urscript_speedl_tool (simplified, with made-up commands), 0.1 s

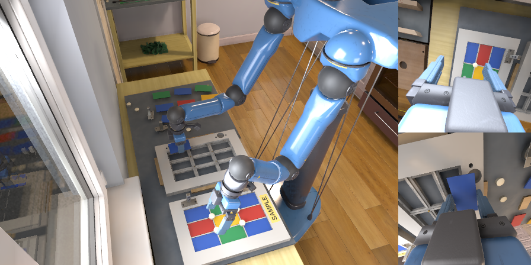R -108 1082 957, 0 99 14, -28 -13 95, 54. L 43 934 502, -32 92 -24, -29 14 95, 94. Base. Camera 1152, -1 72 69, 100 1 0

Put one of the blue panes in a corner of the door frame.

right: speedl(in_tool([0.026, -0.067, 0.046, -0.06, -0.05, -0.01]), a=5)
right: rq_move(133)
left: speedl(in_tool([0.000, 0.000, 0.000, 0.00, 0.00, 0.00]), a=5)
left: rq_move(0)
set_base([0.000, 0.000, 0.00])
